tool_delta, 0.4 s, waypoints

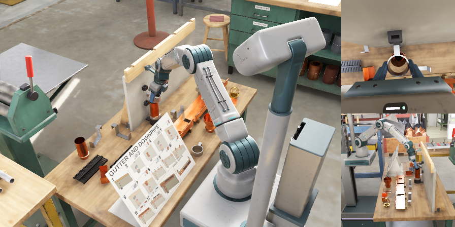R -119 1031 1389, -26 95 16, 53 0 85, 57. Base. Camera 1211, -2 64 77, 100 4 0

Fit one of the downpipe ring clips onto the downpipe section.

R506501503500500500490 B500500500
